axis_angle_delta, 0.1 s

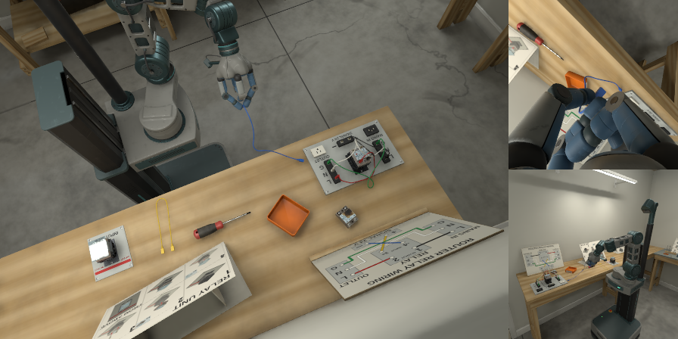R 331 -141 1076, -8 -60 -80, 100 -8 -4, 0, tips 0 -9 157, -23 0 98, 0 10 155, 12 0 135. Base. Camera 201 -740 1996, 8 38 -92, 92 -38 -7

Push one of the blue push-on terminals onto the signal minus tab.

position: 0.0 0.0 2.0; rotation: -0.62 -0.35 0.70 1.4; gripper: 0.0; thumb: 0.0 1.2 -0.6; index: -0.1 0.0 0.1; middle: 0.0 -1.2 -0.7; ring: 0.2 0.0 -0.1
base: 0.0 0.0 0.0
